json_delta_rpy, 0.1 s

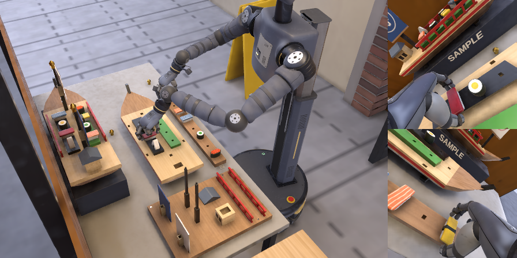R 515 -263 27, 0 0 -100, 98 22 0, 68, tips 15 5 124, 24 88 125, 6 89 125, -10 40 66, -21 39 60. L 678 83 90, -1 0 -100, -97 -23 1, 63, tips 15 -8 125, 24 -86 125, 7 -86 125, -10 -42 56, -22 -41 51. Base. Camera 803 1298 1205, -20 -72 -67, -96 28 -1

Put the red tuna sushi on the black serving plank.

{"right": {"grip": 0.66, "thumb": {"thumb_x": -0.1, "thumb_y": 5.0, "thumb_z": 0.0}, "index": {"index_x": 0.1, "index_y": -4.4, "index_z": 0.1}, "middle": {"middle_x": 0.0, "middle_y": -4.2, "middle_z": 0.0}}, "left": {"grip": 0.69, "ring": {"ring_x": 0.2, "ring_y": -0.2, "ring_z": 3.2}, "little": {"little_x": -0.7, "little_y": -0.8, "little_z": 2.5}}}
